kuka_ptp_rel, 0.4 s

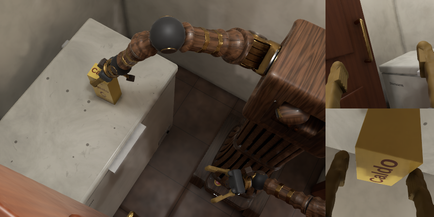R joints 137 31 -48 106 55 7 -18, 278 -703 1049, 2 -57 -82, 100 5 -1, 85. L joints 52 10 63 84 -85 69 139, 408 -127 988, 60 -71 37, -77 -64 0, 100. Torso joints 525. Camera 665 -163 2186, -32 -21 -93, -53 85 -1

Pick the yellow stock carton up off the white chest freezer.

R: PTP_REL {A1 -1.29, A2 3.37, A3 2.68, A4 -1.15, A5 -2.14, A6 3.04, A7 1.12}
R: GRIP(84.4)
